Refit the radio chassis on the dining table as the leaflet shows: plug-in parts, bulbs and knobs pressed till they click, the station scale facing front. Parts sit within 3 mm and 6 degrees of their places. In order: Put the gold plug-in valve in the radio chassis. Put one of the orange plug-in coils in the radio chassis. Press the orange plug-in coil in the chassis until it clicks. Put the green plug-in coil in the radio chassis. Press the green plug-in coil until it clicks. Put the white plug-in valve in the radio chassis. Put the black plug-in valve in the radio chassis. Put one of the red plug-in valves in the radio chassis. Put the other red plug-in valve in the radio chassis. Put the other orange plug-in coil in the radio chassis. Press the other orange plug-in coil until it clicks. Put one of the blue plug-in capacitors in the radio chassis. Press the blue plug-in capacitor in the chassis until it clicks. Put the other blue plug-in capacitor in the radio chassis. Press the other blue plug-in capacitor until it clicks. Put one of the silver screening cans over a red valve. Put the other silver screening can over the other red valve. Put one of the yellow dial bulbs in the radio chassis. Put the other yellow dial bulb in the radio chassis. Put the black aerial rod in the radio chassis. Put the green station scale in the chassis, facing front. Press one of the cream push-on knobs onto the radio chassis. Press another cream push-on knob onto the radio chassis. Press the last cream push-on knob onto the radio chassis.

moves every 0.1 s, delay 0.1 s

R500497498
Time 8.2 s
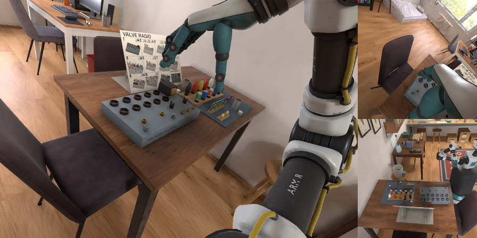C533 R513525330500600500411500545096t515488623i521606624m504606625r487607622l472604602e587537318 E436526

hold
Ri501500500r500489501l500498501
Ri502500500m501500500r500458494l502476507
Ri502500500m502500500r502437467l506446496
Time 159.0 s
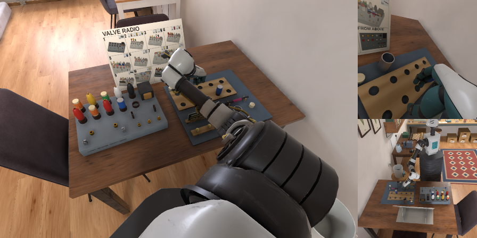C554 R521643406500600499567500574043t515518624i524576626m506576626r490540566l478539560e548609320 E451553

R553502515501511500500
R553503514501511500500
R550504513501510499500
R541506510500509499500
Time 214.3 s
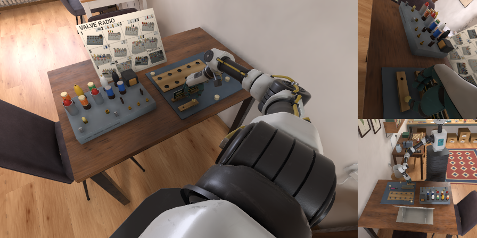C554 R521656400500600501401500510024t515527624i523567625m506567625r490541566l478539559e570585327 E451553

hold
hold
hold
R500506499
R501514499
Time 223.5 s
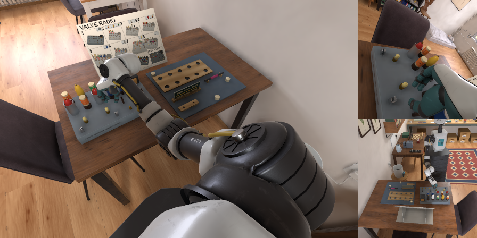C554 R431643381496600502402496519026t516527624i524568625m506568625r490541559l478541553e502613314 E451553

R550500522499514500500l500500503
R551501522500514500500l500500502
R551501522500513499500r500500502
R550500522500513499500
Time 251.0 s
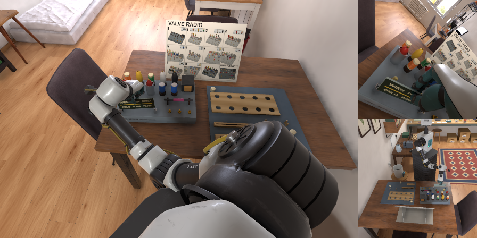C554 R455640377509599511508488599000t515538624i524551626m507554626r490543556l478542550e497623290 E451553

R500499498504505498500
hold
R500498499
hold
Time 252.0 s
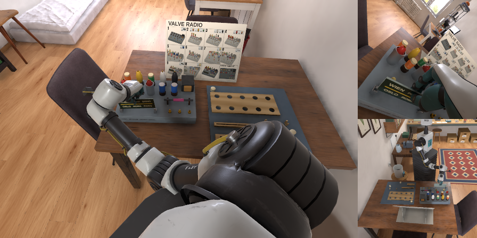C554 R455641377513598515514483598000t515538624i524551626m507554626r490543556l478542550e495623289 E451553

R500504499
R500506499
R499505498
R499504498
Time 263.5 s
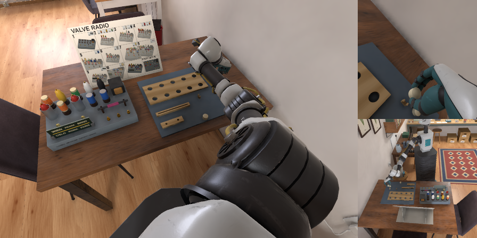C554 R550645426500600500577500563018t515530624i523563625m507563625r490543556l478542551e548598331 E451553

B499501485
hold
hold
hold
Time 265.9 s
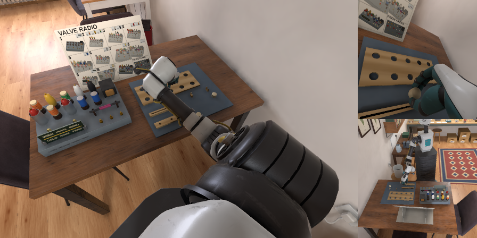C554 R489643397500600500511500599018t515530624i523563625m507563625r490543556l478542551e534618312 E451553

R448496475500481500500
R449497475500481500500
R449497475500482500500
R449497475500482500500
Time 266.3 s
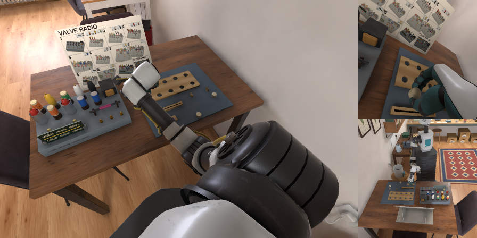C554 R466643386501600500481500598018t515530624i523563625m507563625r490543556l478542551e519623305 E451553

R448496475500481501500
R449496475500481501500
R449497475500481501500
R452497477500483500500
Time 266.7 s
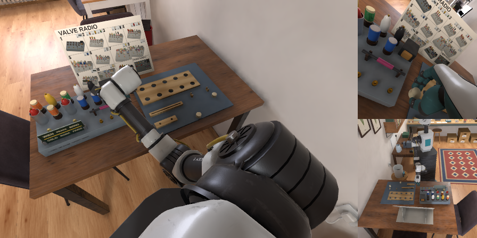C554 R445642377500600500457500590018t515530624i523563625m507563625r490543556l478542551e504623298 E451553

R456499479500484500500
R466505483500487500500
R477513488500491501500
R488520493
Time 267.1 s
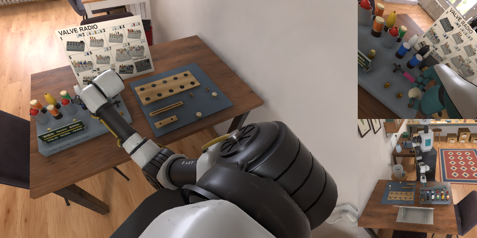C554 R429643370501600500439500579018t515530624i523563625m507563625r490543556l478542551e492620293 E451553

R496524496
R500516498500500500500
R500506498
hold
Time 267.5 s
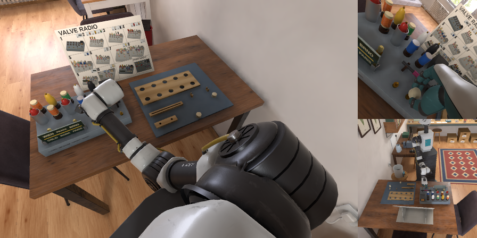C554 R427651368500600500437500578018t515530624i523563625m507563625r490543556l478542551e492621291 E451553

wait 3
R501498500
hold
R500498500
hold
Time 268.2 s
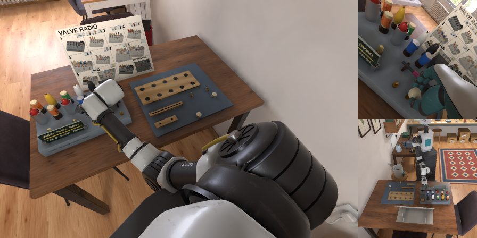C554 R427651369500600500437500578018t515530624i523563625m507563625r490543556l478542551e492621291 E451553

hold
Rt503515496m499491497
R501498498501500500500
R502498496502500501500
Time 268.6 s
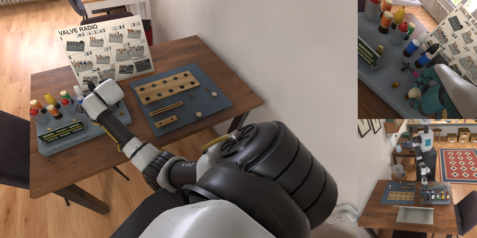C554 R427651369500600500437500578018t516530624i523563625m506563625r490543556l478542551e492621291 E451553

R501498495502500501500
hold
R500499498
R500501498t500515496m500493497
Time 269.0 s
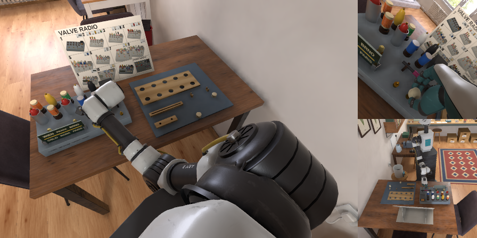C554 R427651368499600502437498578018t517530624i523563625m506562625r490543556l478542551e493622289 E451553

R500502498
R500502498
R501503499
R501504499
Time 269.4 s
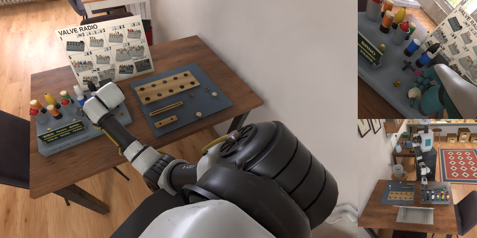C554 R427652368499600502437498578018t516530624i523563625m506563625r490543556l478542551e493622289 E451553

R500503499
hold
hold
hold
R500503499t501523492i499489496m499488495
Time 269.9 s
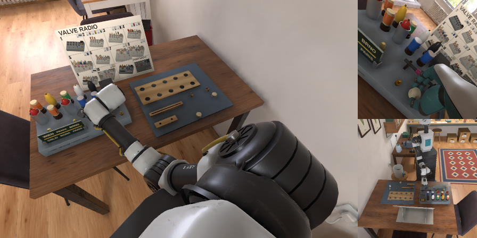C554 R427654368499600502437498578018t516530624i523563625m506563625r490543556l478542551e493622289 E451553

R501508498t502529488i498486495m499485493
R502512498t502530488i498486495
R502514497i498485495
R502514497
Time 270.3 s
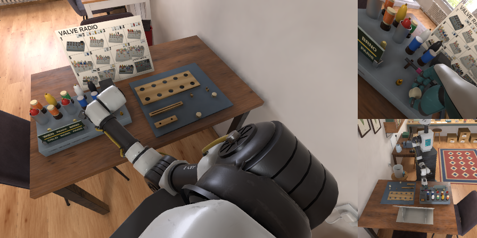C554 R427656368498600503438497578016t516531624i524562625m505562625r490543556l478542551e494622289 E451553

hold
hold
R501506498t503530487i497486495
R501501499
R500498499
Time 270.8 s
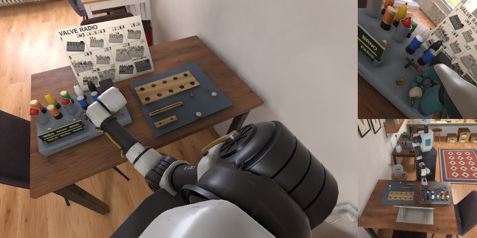C554 R427656368498600503438497578016t516531624i524562625m505562624r490543556l478542551e494623289 E451553

R500495499
R500494499
hold
hold
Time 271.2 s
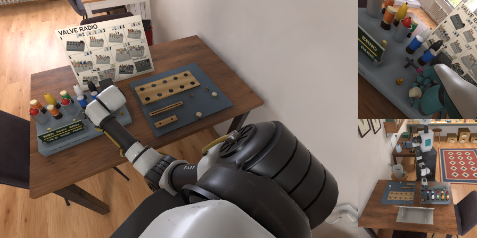C554 R428656368499600502437498578016t516531624i524563625m505562625r490543556l478542551e494622288 E451553

R500496499t501523492i498489497m500489496
R500494499t500508498i499496499m500496499
R501482499t500499500i500501500m500501500
R504470500500502500500t500497500i500503500m500503500
R513468501501506500500t500495499i500504499m500504499
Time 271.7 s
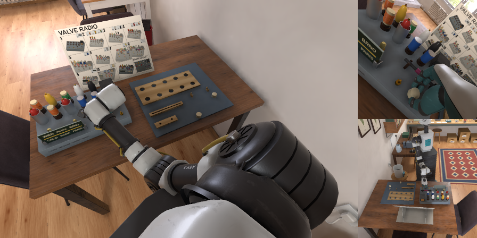C554 R428652368499600502438498578019t516529624i524564625m505563625r490543556l478542551e494622288 E451553

R525482501500509499500t500493500i500505500m501507500r500498504l500498504
R536494503499514499500t499495500r500499504l500499503
R544501505499517500500i499502500r500498507l501498505
R549505505500520500500m501501500l500500503
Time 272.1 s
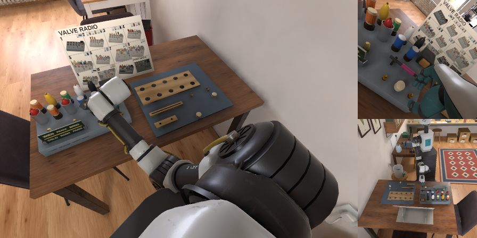C554 R438646369500600502450498587031t516523624i524569625m506570625r490542560l478541554e497623289 E451553

R549505505500520500500i500501500r500500503l500500503
R548504504499520500500r500500502l500500502
R549504505500519500500r500500502
R549505505500519499500l501500501
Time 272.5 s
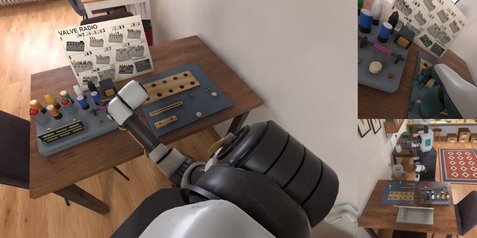C554 R458648372499600502476498597032t515523624i524570625m506570625r490541564l478540558e510628289 E451553

R549506505500520499500r500500501l501500501
R548505505499520500500
R549505505499520500500l500499501
R549505505500519500500
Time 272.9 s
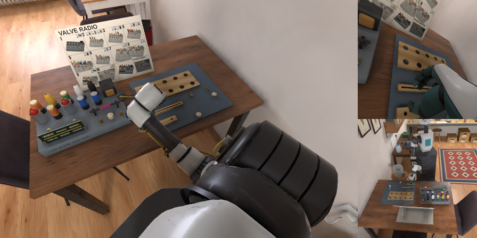C554 R478651374500600501503499600032t515523624i524570625m506570625r490541566l479540559e525629291 E451553

R548505505500519499500
R549505505500520499500
R549504506500520500500
R548505505500519500500
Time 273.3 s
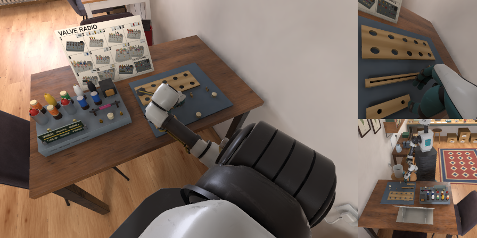C554 R497654377500600501530499595032t515523624i524570625m506570625r490540566l478539559e542626295 E451553

R548505505499519500500
R548505505499520500500
R547506505500519500500
R539509504500516499500
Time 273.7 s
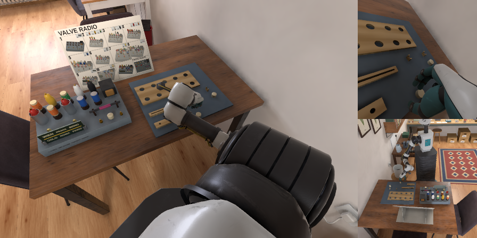C554 R516656379499600500554500584032t515523624i524570625m506570625r490540566l478539559e559618300 E451553

R529511503500512499500
R515507502500507500500
hold
hold
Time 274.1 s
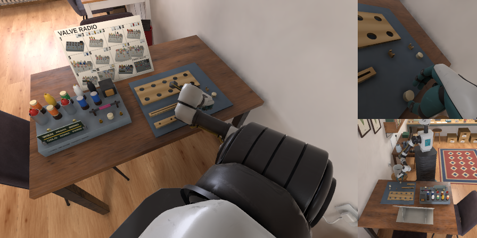C554 R527660380500600501566500575032t515523624i524570625m506570625r490540566l478539559e568611303 E451553

R499499499
hold
R499504499
R499512499
R499517499
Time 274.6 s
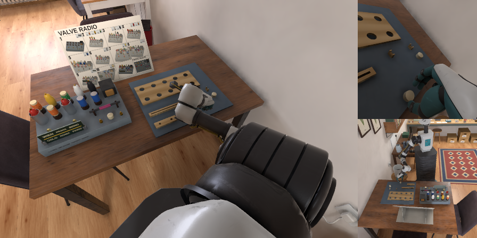C554 R527660380500600501566500575032t515523624i524570625m506570625r490540566l478539559e568612303 E451553

R499517499
R499512499
hold
hold
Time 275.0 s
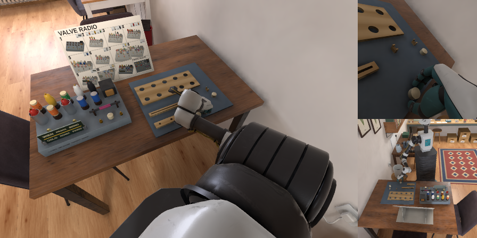C554 R527667380500600500566500575032t515523624i524570625m506570625r490540566l478539559e564615300 E451553

hold
Rt500504500i500496500m500495500
hold
Rt500504500i500496500m500495500
Rt500504500i500496500m500495500
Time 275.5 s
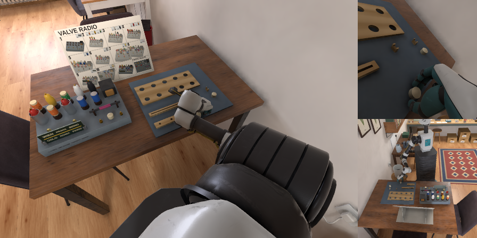C554 R527668380500600501566500575026t515526624i524567625m506567625r490540566l478539559e564616299 E451553

Ri500496500m500495500
Rt500499500i500496500m500499500
Ri500495500
Rt500505499i499499500m500497499
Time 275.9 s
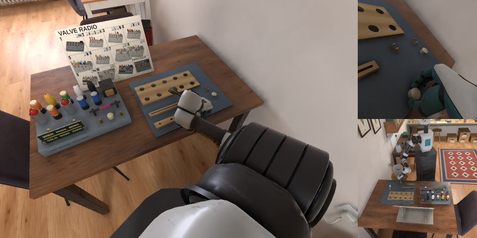C554 R527668380500600501566500575021t515527624i524563625m506563626r490540566l478539559e564616300 E451553

Rt501512497i499498499m500494498r500500498l500501498
Rt501511498i499499499m500495498r500500497l501500497
R497493499t501511498i499497499r500500497l501501497
R493482499500499500500i499495499m499494498r500500497l501501498
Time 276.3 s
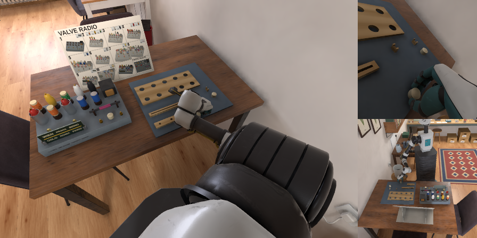C554 R527668380500600501566500575019t515528624i524563625m507562625r490541564l479539558e564616300 E451553

R483475499500496500500r500500497l501500498
R470477497499491500500t500511497i499495498r500500497l500500498
R457483496499488500500r500500497l500500498
R449485496500486499500l500500498
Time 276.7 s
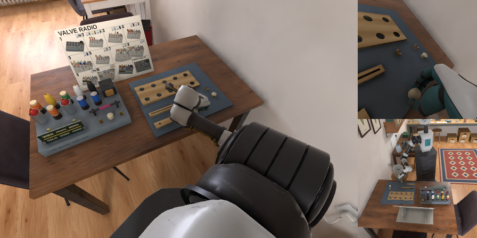C554 R522661380500600500563500578018t515529624i523563626m506562625r490540561l479540555e561616301 E451553

R444486496500485499500t501512497r500501497l500501498
R443487495500485500500i500495499m500493497
R443487495500485500500l500501499
R445486495501485500500t501513496i499494498r499501499l500501499
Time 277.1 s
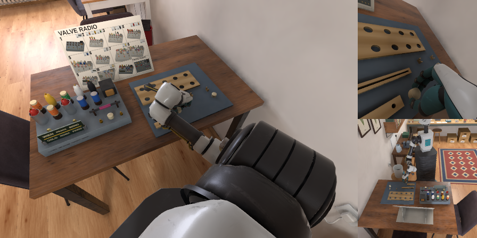C554 R500655378500600500544500590018t515529624i523563625m506562626r490541557l479541552e541625297 E451553

R445486495501484501500
R445486495500484501500r500501499
R446487495500485500500
R444486495500485500500t501514496m500492497r500501499
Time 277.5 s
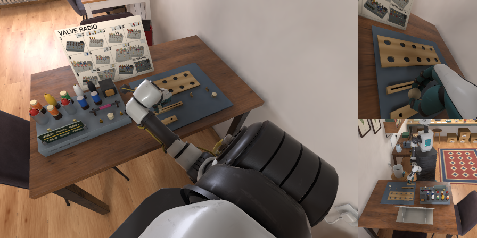C554 R478650376500600500524500597018t515529624i523563625m506562625r490542556l478542551e521628294 E451553

R445487495500485500500
R445486495500484501500i499494498
R447487495500485501500
R452488495500487501500
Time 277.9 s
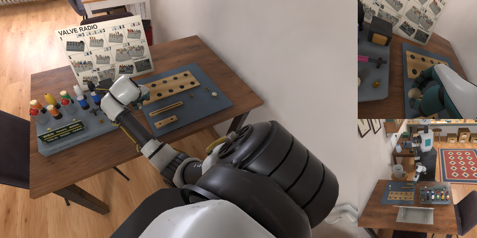C554 R456645375501600500503500600018t515529624i523563625m506562625r490543556l478542551e502625292 E451553

R459493495501489500500
R470503496501491500500
R483514497500495500500
R492522498500498501500
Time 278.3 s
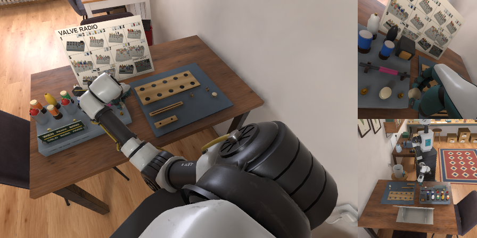C554 R439644374501600500487500599018t515529624i523563625m506562625r490543556l478542551e491620291 E451553

R498519499
R500511499
hold
hold
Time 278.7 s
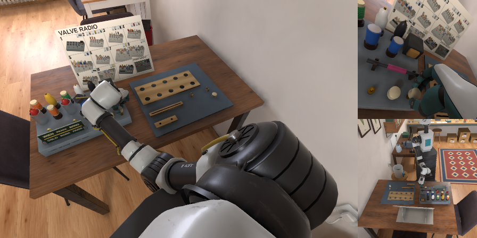C554 R437651373500600500485500599018t515529624i523563625m506562625r490543556l478542551e491621290 E451553

hold
R501498498501500499500
R501498498502500497500
R501500498
R500501499
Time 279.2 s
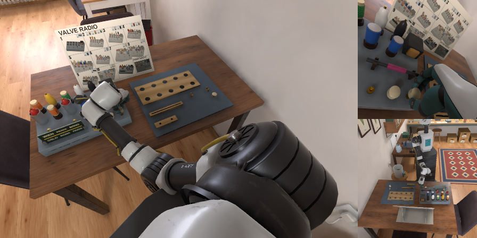C554 R437651373502600501485499599018t515529624i523563625m506562625r490543556l478542551e491621289 E451553

R500502499501500500500
R500502499
R500503499
R500503499
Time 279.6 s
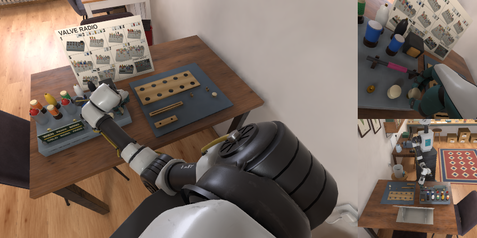C554 R437653373503600502485498599018t515529624i523563625m506562625r490543556l478542551e491621289 E451553

R500502499
hold
hold
hold
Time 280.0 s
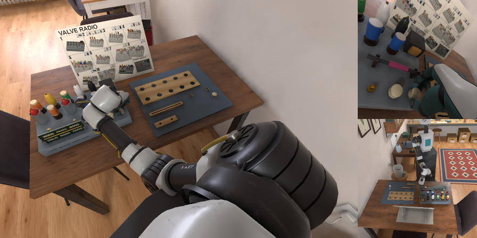C554 R437654374503600502485498599018t515529624i523563625m506562625r490543556l478542551e492621289 E451553

R501503498t502522492i499490497m500488494r500500501
R501508498t503528489i498487496m499485493
R501512498t503529489
R502513497i498487496m499484493r500501500
R502513497
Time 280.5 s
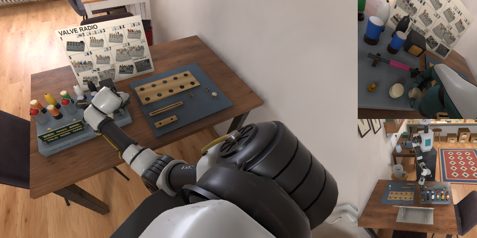C554 R437656374502600503485497599016t515530624i523562625m505561625r490543556l478542551e492622289 E451553

R502512497
hold
hold
R501505498
R500501498
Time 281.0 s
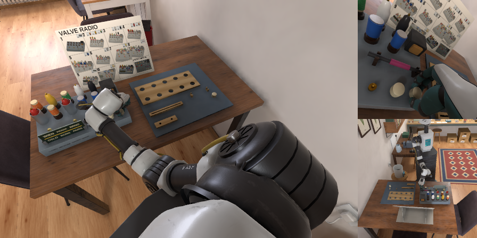C554 R437657374502600504485497599016t516530624i524562625m505560624r490543556l478542551e492622289 E451553

R500498499t501529489i497486495m500486494
R500495499
R500494499
hold
